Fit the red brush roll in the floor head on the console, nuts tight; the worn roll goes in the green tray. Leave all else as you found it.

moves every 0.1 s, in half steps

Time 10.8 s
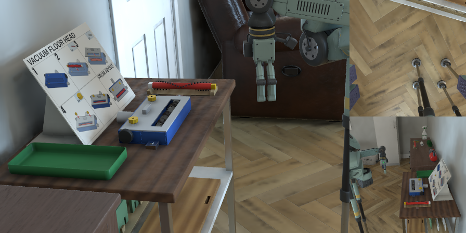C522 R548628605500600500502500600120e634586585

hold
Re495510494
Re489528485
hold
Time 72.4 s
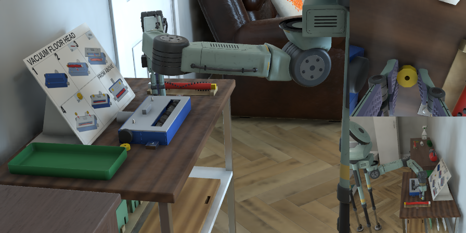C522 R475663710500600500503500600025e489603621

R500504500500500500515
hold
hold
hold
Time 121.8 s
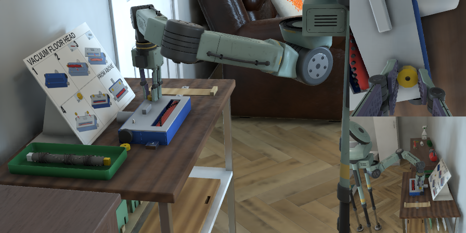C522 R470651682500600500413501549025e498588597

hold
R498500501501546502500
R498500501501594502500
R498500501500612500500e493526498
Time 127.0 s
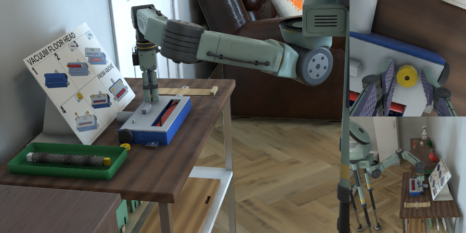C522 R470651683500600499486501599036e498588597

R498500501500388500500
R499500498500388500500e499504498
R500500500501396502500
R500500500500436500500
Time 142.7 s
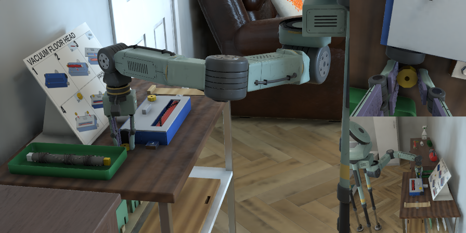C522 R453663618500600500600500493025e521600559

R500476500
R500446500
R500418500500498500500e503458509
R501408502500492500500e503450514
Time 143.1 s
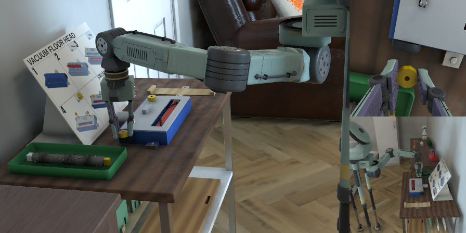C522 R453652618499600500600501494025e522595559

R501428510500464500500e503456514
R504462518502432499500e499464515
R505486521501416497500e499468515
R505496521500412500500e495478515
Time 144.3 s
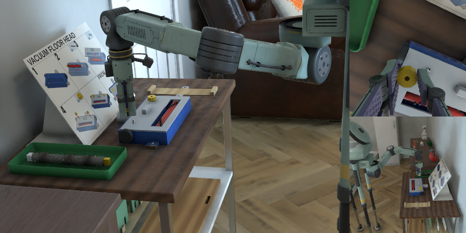C522 R456642631500600500480500598025e518586566

R505502521500410500500e493498509
R505500521500410500500e490506508
R506500523502410499500e491500510
R504500522500410500500e495490510
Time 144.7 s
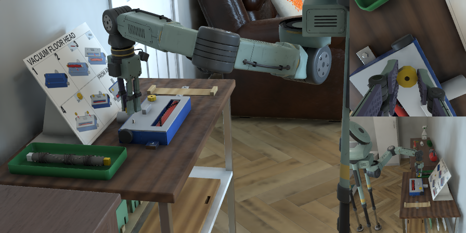C522 R457642636500600500423500564025e517586568

R505502521500410500500e490504508
R505508520500416500500e491508505
R503524514500442500500
R503534508500472500500
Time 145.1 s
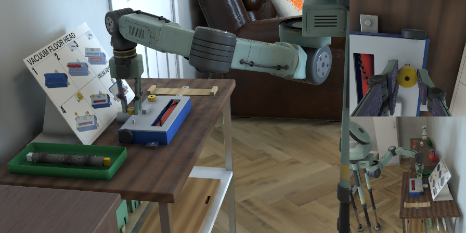C522 R458645640500600500402500518025e515587570

R501526502501490502500
hold
R500500500
hold
hold
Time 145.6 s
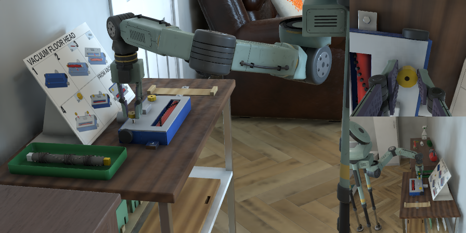C522 R458648640499600500401499516025e515588569

R500504500
R500508500
R500510500
R500508500
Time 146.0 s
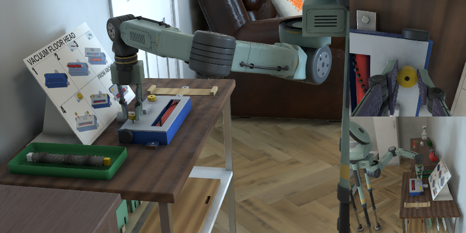C522 R458649640500600500401500516025e514589569

R500508500
R500510500
R500510500
R500508500
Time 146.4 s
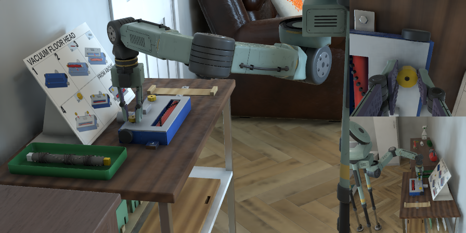C522 R458651640500600500401500516025e514590569

R500504500
hold
hold
R500504500500546500500e497510499
R500506500500592500500
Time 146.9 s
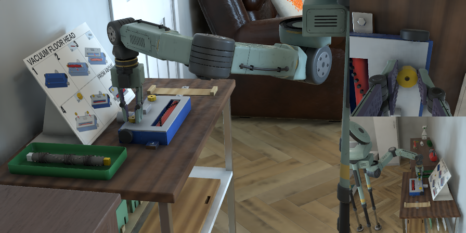C522 R458651640500600500404500529025e514591569

R500504500500610500500e491526499
R500504500500614500500
R500502500500612500500e493526498
R500502500500614500500
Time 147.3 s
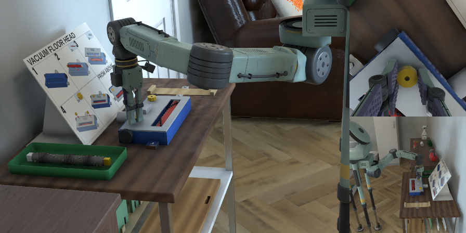C522 R458651640500600500455500589025e512596568

R500502500500616500500e496518499
R500502500500612500500
R500502500500614500500
R500502500500612500500e496520499
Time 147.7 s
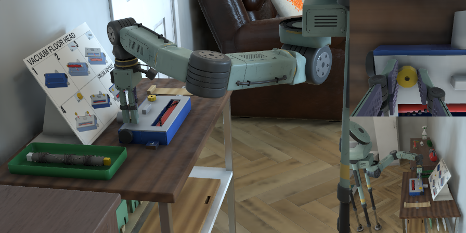C522 R458651640500600500538500592025e511601568

R500502500500610500500
R500502500500612500500e496514501
R500502500500614500500
R500502500500612500500e496516501
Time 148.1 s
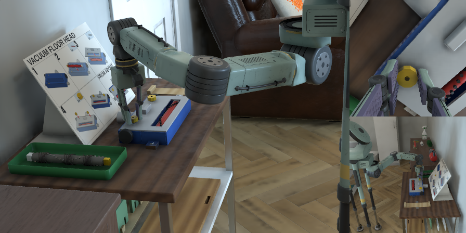C522 R458651640500600500594500534025e511605568

R500502500500612500500
R500502500500612500500e496516501
R500502500500612500500e502492499
R500502500500612500500e507480495
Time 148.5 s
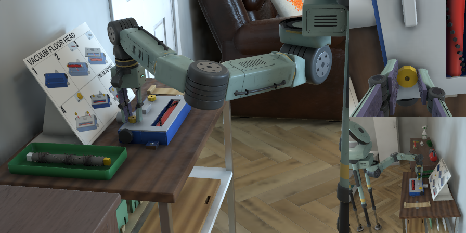C522 R458651640500600500588500453025e510606568

R500502500500612500500e502494499
R500502500500612500500
R498502501500614500500e496516501
R498502501500612500500
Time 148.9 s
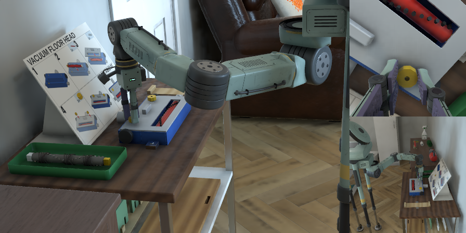C522 R458651640500600500524500403025e510607568

R498502501500614500500e505486496
R500502500500604500500e506476498
R500502500500566500500
R500502500500524500511
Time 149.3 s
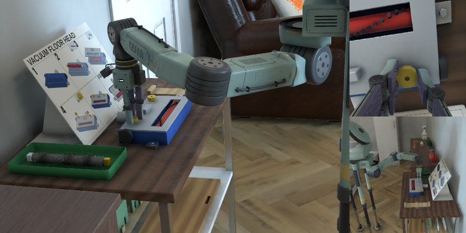C522 R458651640500600500456500410025e511605568

hold
hold
hold
R500500500500492500500
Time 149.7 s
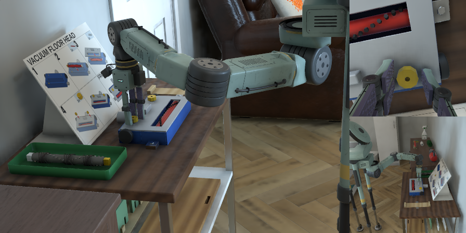C522 R458652640500600500454500411036e511605568

R500500500500452500500e501488502
R500500500500412500500
R500498500500390500500e503482501
R501500502500386500500
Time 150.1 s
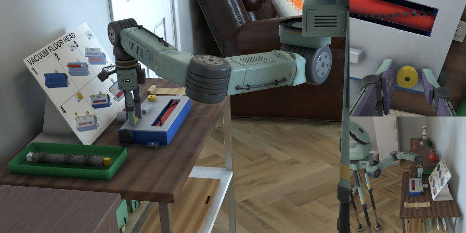C522 R458652640500600500507500400036e511603568

R501500502500386500500e504478501
R500500500500388500500
R500500500500386500500e506476500
R500500500500386500500
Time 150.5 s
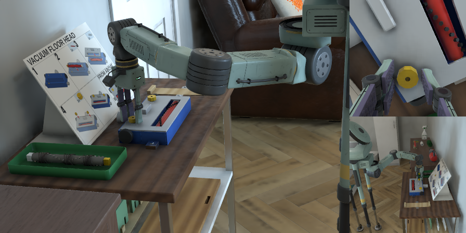C522 R458652640500600500579500438036e512598568

R500498500500388500500e506478500
R500500500500390500500e507472502
R500500500500390500500
R500500500500386500500e506474504
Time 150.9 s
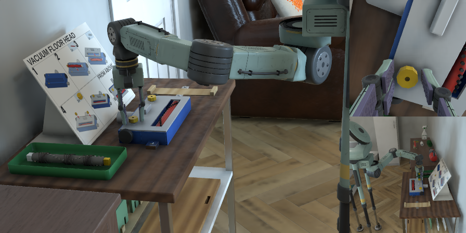C522 R458652640500600500600500507036e513593569

R501500502500388500500
R498498501501388502500e508470506
R498500501501388502500e504488501
R500498500500390500500e499504498
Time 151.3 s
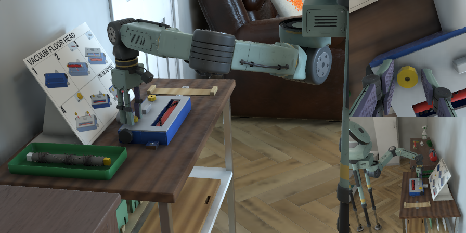C522 R458651640500600500553501585036e514588569

R500500500502388499500
R500500500500388500500e500498500
R500500500500390500500
R498500501500386500500
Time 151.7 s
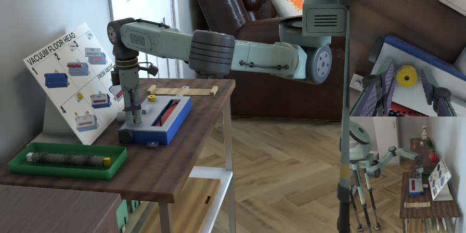C522 R458651640500600500472500596036e514588569

R499500498500390500500e497510499
R500500500500390500500
R500500500500388500500
R500498500500396500500e499504498
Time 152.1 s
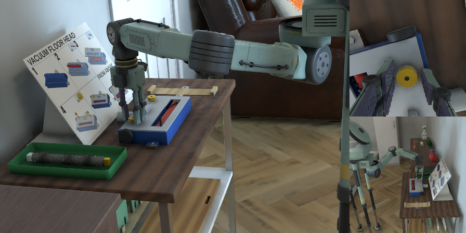C522 R458651640500600500410500544036e514588570

R500500500500434500500
R499502498500478500500
hold
R500498500500500500464
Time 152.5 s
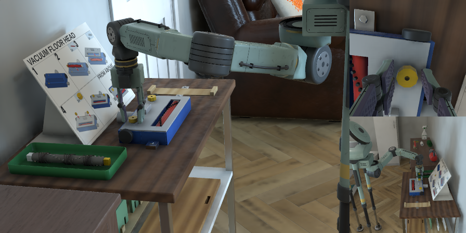C522 R458651640500600500401500516036e514589569

hold
hold
hold
hold
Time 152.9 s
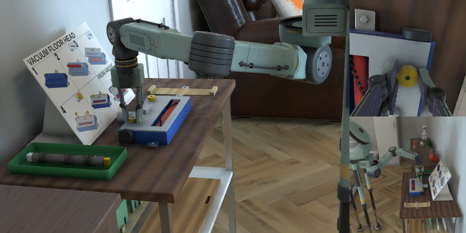C522 R458651640500600500401501516026e514589569

hold
hold
hold
hold
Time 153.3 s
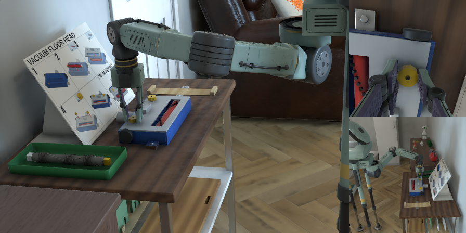C522 R458651640500600500401501516025e514589569

hold
R498500501501546502500
R500500500501592502500
R500500500500612500500
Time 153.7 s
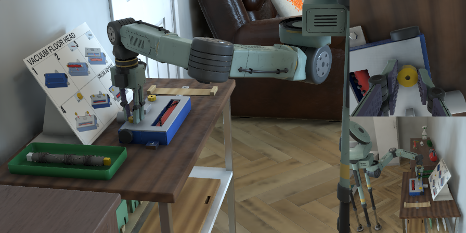C522 R458651640500600500417500556025e513592568

R500500500500612500500e493526498
R500500500500614500500
R500500500500614500500e497522497
R500500500500612500500
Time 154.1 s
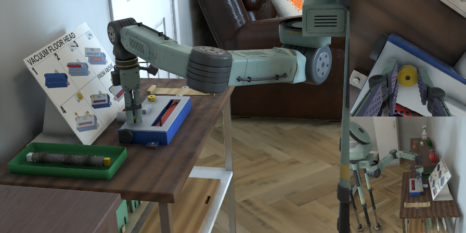C522 R458651640500600500486500599025e512598568

R500500500500614500500e496520499
R500500500500612500500
R500500500500612500500e496520499
R500500500500614500500e497516499
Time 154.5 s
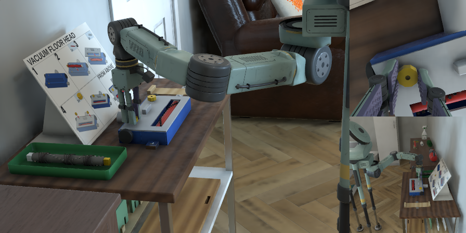C522 R458651640500600500565500576025e511603568

R500500500500612500500
R498500501500612500500e496516501
R498500501500612500500
R498500501500614500500e496514501
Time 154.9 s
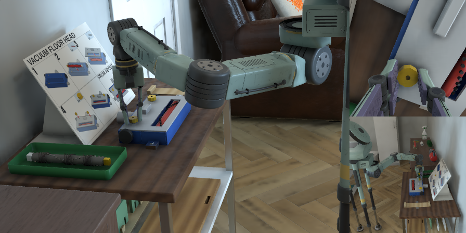C522 R458651640500600500600500504025e510606568

R500500500500612500500
R501500502500612500500e504484499
R501500502500612500500e506476498
R501500502500614500500
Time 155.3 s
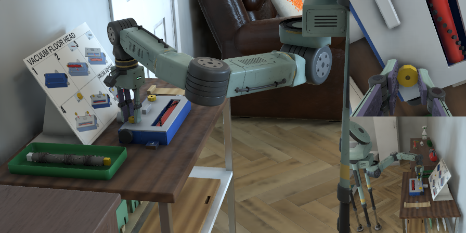C522 R458651640500600500569500428025e511605568

R501500502500614500500e496514501
R501500502500612500500e498508501
R501500502500610500500e500500500
R501500502500610500500e504484499
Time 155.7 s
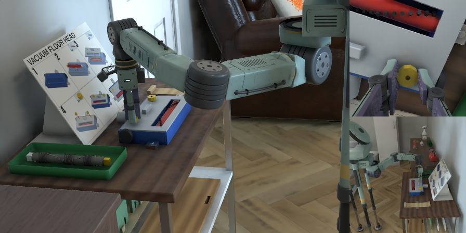C522 R458651640500600500493500400025e510607568

R501500502500604500500e501486502
R501500502500566500500
R500500500500524500511
hold
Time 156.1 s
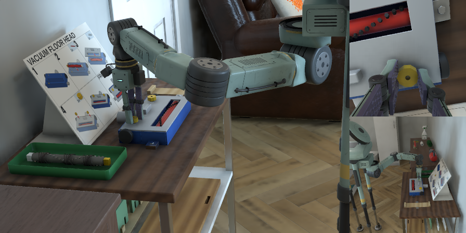C522 R458651640500600500454500411027e510605568

hold
hold
R500500500500492500500
R500500500500454500500
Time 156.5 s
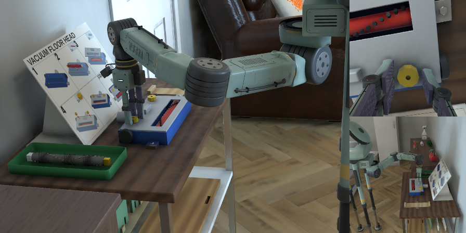C522 R458651640500600500461500408036e510605568

R500500500500412500500e503482501
R500500500500392500500
R499500498500386500500e506480498
R499500498500388500500
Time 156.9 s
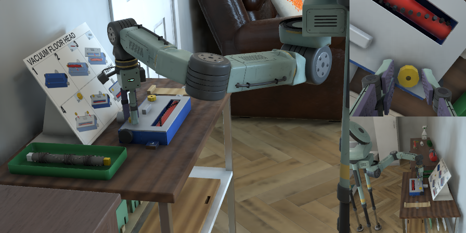C522 R458651640500600500537500407036e511602568

R501500497500388500500e504480501
R502500499500386500500
R500500500500386500500e506476500
R500500500500388500500
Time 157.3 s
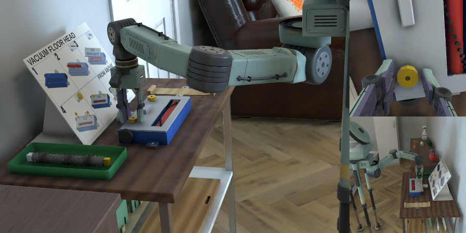C522 R458652640500600500594500466036e512597568

R500500500500390500500e507474502
R503500501500388500500
R501500502500386500500e509472501
R500500500500388500500
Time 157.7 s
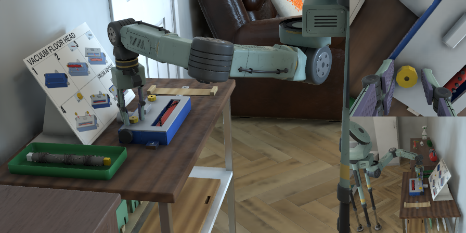C522 R458652640500600500588500547036e513592569

R500498500501388502500e508472504
R500500500501388502500
R500500500502390499500e500500500
R498500501502388499500
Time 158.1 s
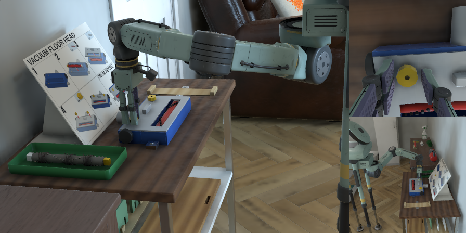C522 R458652640500600500524500597036e514588569

R498500501500388500500
R501500502500388500500e498504501
R501500502500388500500
R497500499500390500500e499504498
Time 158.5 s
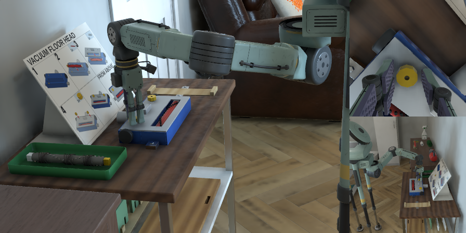C522 R458652640500600500444500583036e514588569

R497498499500386500500e497506499
R500500500500386500500
R500502500500396500500
R500500500500436500500e506480504
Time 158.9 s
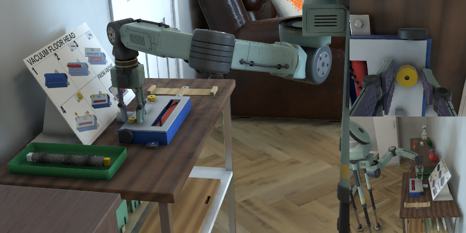C522 R458652640500600500402500520036e514588570

R499500498500476500500
hold
R500500500500500500464
hold
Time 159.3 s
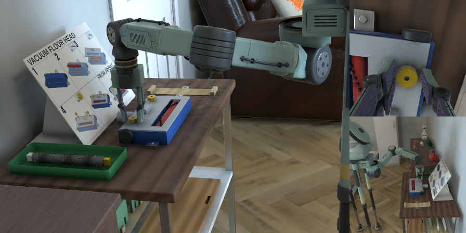C522 R458652640500600500401500515035e515586570

hold
hold
hold
hold
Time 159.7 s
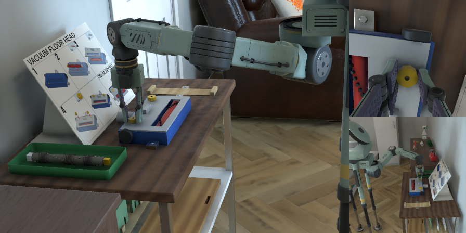C522 R458652640500600500401500516025e515586570

hold
hold
R500500500500546500500
R501500502500594500500e494526494
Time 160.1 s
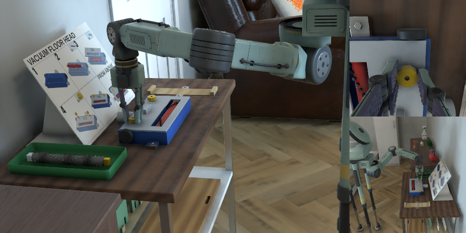C522 R458652640500600500408500538025e514587570

R501500502500612500500
R501500502500610500500e494528494
R500500500500610500500
R502500499500612500500e496524495
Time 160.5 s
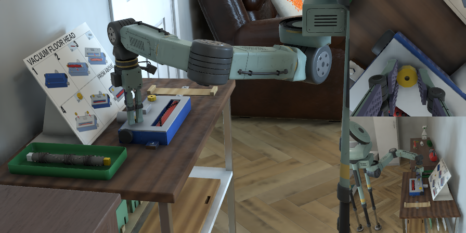C522 R458652640500600500466500594025e513594568

R502500499500612500500
R502500499500614500500e494522500
R502500499500614500500
R500500500500612500500e496520499
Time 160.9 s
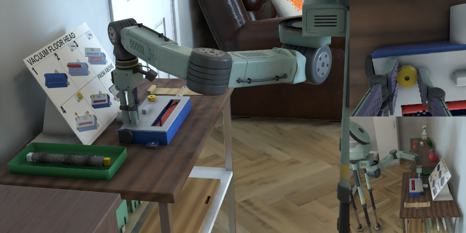C522 R458652640500600500547500588025e512599568

R500500500500614500500
R500500500500614500500e494518502
R500500500500612500500
R500500500500614500500e497516499
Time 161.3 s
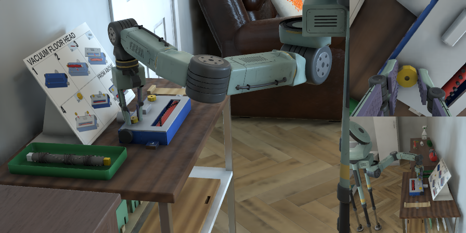C522 R458652640500600500597500524025e511603567

R499500498500614500500
R499500498500610500500e496516501
R500500500500610500500
R500500500500614500500e498510501
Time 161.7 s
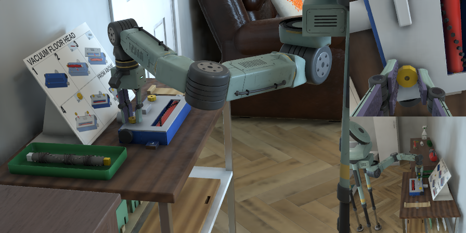C522 R458652640500600500583500444025e510607567

R500500500500614500500e500500500
R500500500498612501500e503478501
R498500501500614500500e504482499
R498500501500610500500
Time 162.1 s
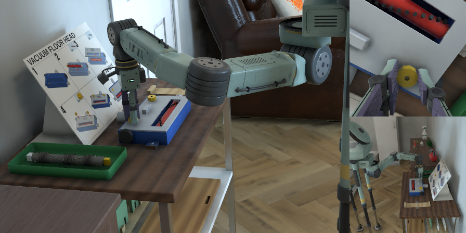C522 R458652640500600500524500403025e511605567

R498500501500612500500e496516501
R500500500500606500500
R500500500500566500500
R500500500500526500511
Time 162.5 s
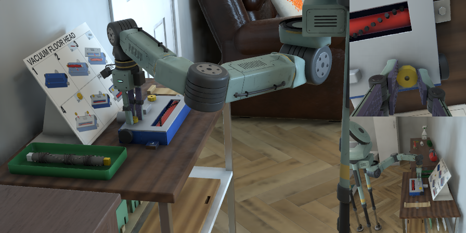C522 R458652640500600500455500411025e510608568

hold
hold
hold
R500500500500492500500
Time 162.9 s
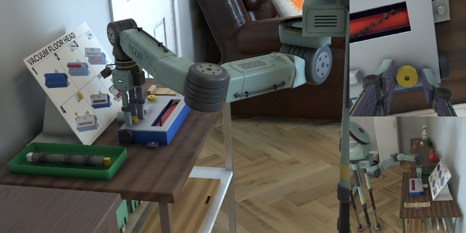C522 R458652640500600500455500411036e510608568

R500500500500454500500e502488499
R500500500500416500500
R502500499500398500500e504484499
R500500500500394500500
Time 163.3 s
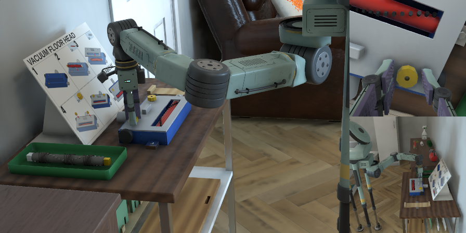C522 R458652640500600500514500401036e510606568

R500500500500392500500e504484499
R500500500500392500500
R502500499500392500500e506480498
R501500502500392500500
